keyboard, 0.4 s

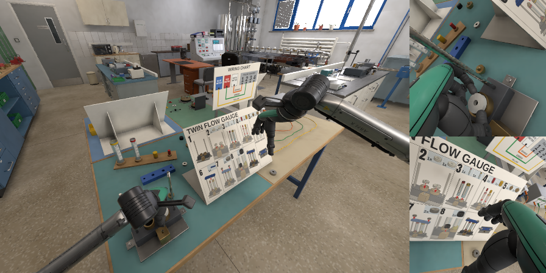R 196 294 429, 0 100 0, -14 0 99, 96, tips 15 -12 123, 21 106 124, 4 106 125, -13 107 122, -28 104 102. L -128 483 287, 0 100 -1, 11 -1 -99, 17, tips 18 -24 107, 17 -68 108, 6 -45 63, -10 -42 56, -22 -41 51. Base. Head -8 29. Camera 539, 1 54 84, 100 -1 0

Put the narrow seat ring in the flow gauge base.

L> z10 thumb -1 7 0 index -1 -7 -1 middle 0 0 6 ring 0 1 4 little 0 1 3
